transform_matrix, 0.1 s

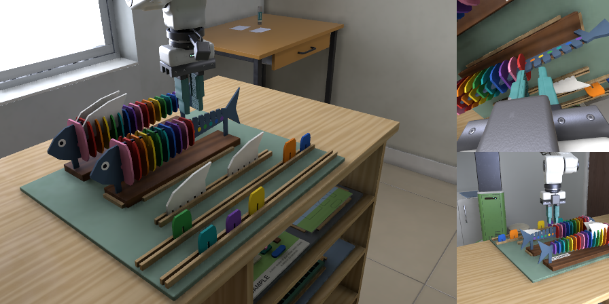R 772 303 935, 0 -1 -100, 11 -99 1, 20. Camera 25 604 1259, 78 -40 -48, -47 -88 -2
matrix: 0.994 0.107 0.002 0.772 0.107 -0.994 -0.008 0.303 0.002 0.008 -1.000 0.935; gripper: 0.020

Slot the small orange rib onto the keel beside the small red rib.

matrix: 0.998 -0.058 0.003 0.759 -0.058 -0.998 -0.004 0.280 0.004 0.004 -1.000 0.934; gripper: 0.022
